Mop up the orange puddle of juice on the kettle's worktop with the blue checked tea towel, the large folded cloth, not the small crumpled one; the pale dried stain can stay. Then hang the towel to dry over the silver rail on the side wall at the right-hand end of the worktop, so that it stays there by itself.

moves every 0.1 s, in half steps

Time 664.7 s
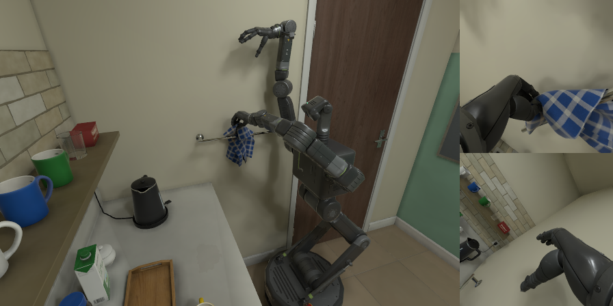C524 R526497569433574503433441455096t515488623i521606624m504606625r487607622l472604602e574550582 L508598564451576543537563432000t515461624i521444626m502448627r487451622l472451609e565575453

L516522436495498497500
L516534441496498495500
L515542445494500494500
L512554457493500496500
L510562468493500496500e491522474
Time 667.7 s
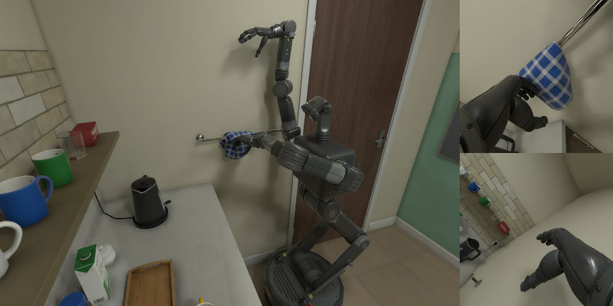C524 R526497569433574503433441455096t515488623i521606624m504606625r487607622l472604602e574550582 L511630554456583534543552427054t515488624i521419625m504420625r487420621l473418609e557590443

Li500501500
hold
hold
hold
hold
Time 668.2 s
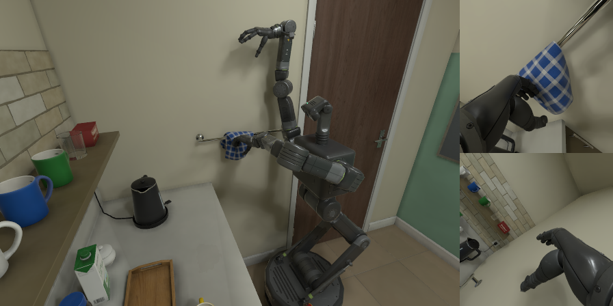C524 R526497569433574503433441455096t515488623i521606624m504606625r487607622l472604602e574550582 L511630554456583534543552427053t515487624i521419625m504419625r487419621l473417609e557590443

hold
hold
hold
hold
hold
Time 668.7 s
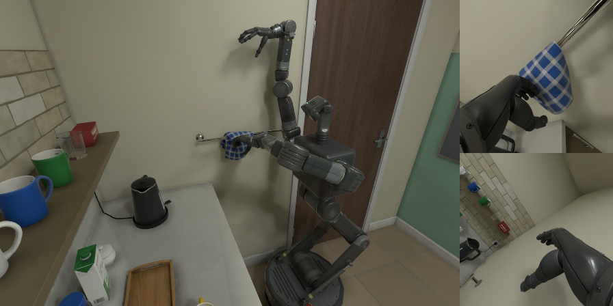C524 R526497569433574503433441455096t515488623i521606624m504606625r487607622l472604602e574550582 L511630554456583534543552427053t515487624i521419625m504419625r487419621l473417609e557590443

hold
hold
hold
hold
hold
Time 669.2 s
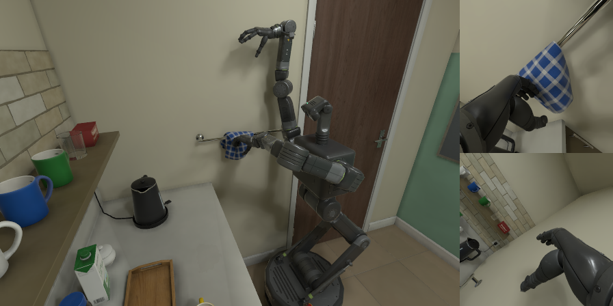C524 R526497569433574503433441455096t515488623i521606624m504606625r487607622l472604602e574550582 L511630554456583534543552427053t515487624i521419625m504419625r487419621l473417609e557590443

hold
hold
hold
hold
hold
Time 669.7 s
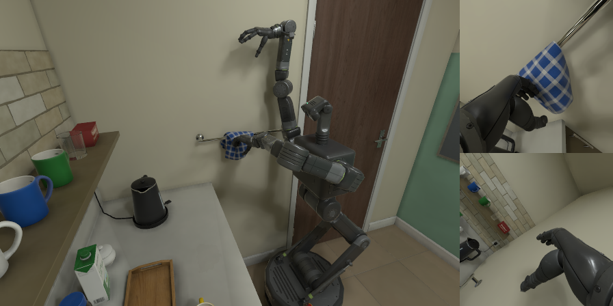C524 R526497569433574503433441455096t515488623i521606624m504606625r487607622l472604602e574550582 L511630554456583534543552427053t515487624i521419625m504419625r487419621l473417609e557590443

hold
L506494480
L512488457e522484464
L518480435
L522474421
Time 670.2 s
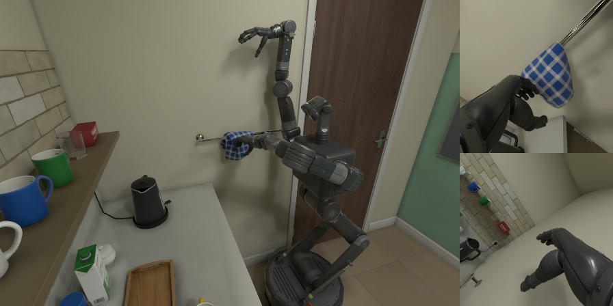C524 R526497569433574503433441455096t515488623i521606624m504606625r487607622l472604602e574550581 L514627545456583534543552427053t515487624i521419625m504419625r487419621l473417609e561588436

L527472414
L525472413
L523476416e568472435
L520476424
L518480442
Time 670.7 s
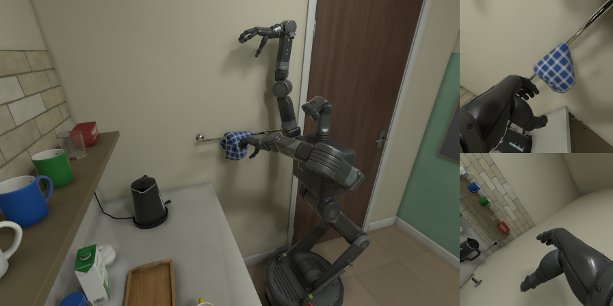C524 R526496568432574503433441455096t515488623i521606624m504606625r487607622l472604602e573550582 L520621524456583534543553427053t515487624i521419625m504419625r487419621l473417609e577582418

L512486457
L506494477
hold
hold
hold
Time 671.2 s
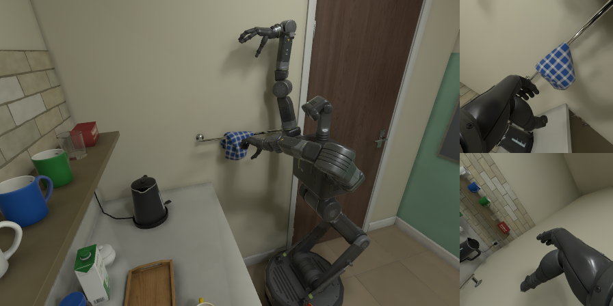C524 R526497569433574503433441455096t515488623i521606624m504606625r487607622l472604602e573550582 L522620520456583534543552427053t515487624i521419625m504419625r487419621l473417609e582581414

hold
hold
hold
hold
hold
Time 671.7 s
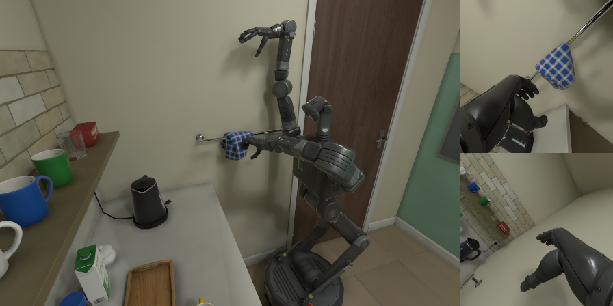C524 R526496568433574503433441455096t515488623i521606624m504606625r487607622l472604602e573550582 L522620520456583534543552427053t515487624i521419625m504419625r487419621l473417609e582581414

hold
hold
hold
hold
hold
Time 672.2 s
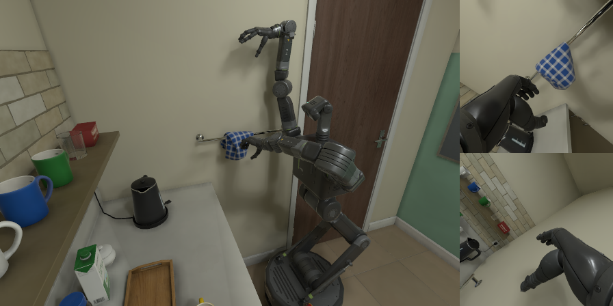C524 R526496568433574503433441455096t515488623i521606624m504606625r487607622l472604602e573550582 L522620520456583534543552427053t515487624i521419625m504419625r487419621l473417609e582581414

hold
hold
hold
hold
hold
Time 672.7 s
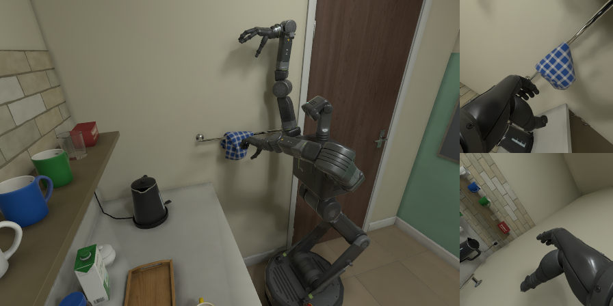C524 R526496568433574503433441455096t515488623i521606624m504606625r487607622l472604602e573550582 L522620520456583534543552427053t515487624i521419625m504419625r487419621l473417609e582581414

done
